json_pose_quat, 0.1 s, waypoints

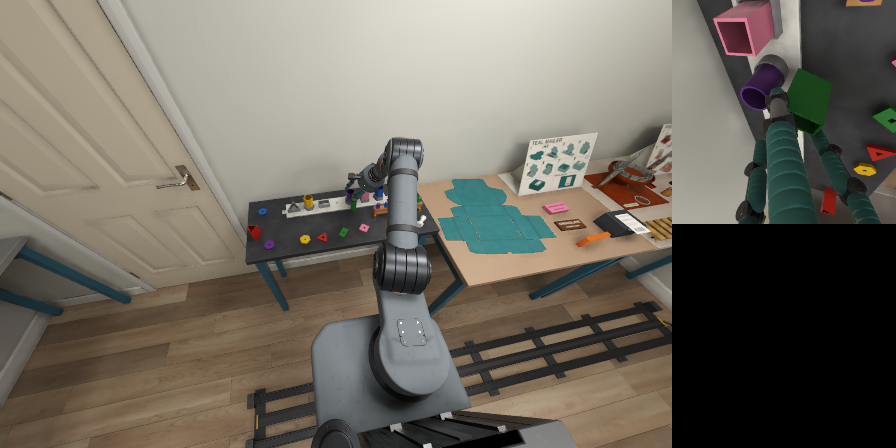R 766 -47 121, 39 34 -86, -65 -55 -52, 63. Base. Head -9 52. Camera 14 156 883, 61 -10 -79, -16 -99 0
{"arm": {"position": [0.766, -0.047, 0.121], "rotation": [0.244, -0.874, 0.405, -0.111], "gripper": 0.063}, "base": [0.000, 0.000, 0.000], "head": [-0.163, 0.909]}

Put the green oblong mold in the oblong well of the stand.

{"arm": {"position": [0.780, -0.022, 0.128], "rotation": [0.229, -0.821, 0.504, -0.139], "gripper": 0.053}, "head": [-0.173, 0.902]}
